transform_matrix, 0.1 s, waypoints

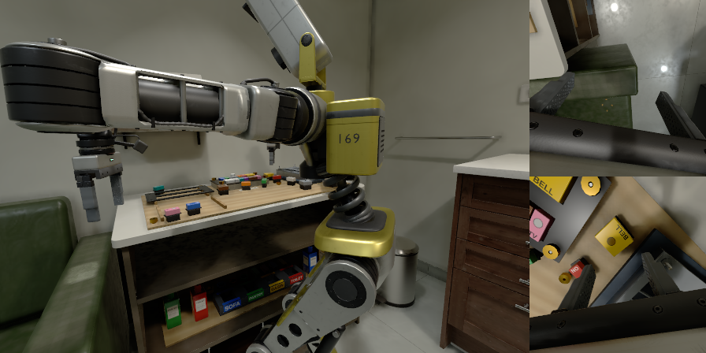R 478 -552 913, 4 1 -100, 38 -92 0, 63. L 402 364 927, 0 0 -100, -65 76 0, 110. Base. Camera -172 624 1075, 50 -84 -18, -86 -51 -4
right matrix: 0.924 0.381 0.037 0.478 0.381 -0.924 0.015 -0.552 0.040 0.001 -0.999 0.913; gripper: 0.063
left matrix: -0.759 -0.651 0.000 0.402 -0.651 0.759 0.000 0.364 0.000 0.001 -1.000 0.927; gripper: 0.110
base: 0.000 0.000 0.000

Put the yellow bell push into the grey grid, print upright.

right matrix: 0.652 0.758 0.000 0.496 0.758 -0.652 -0.001 -0.541 -0.001 0.001 -1.000 0.885
left matrix: -0.763 -0.646 0.000 0.403 -0.646 0.763 0.004 0.365 -0.002 0.003 -1.000 0.927
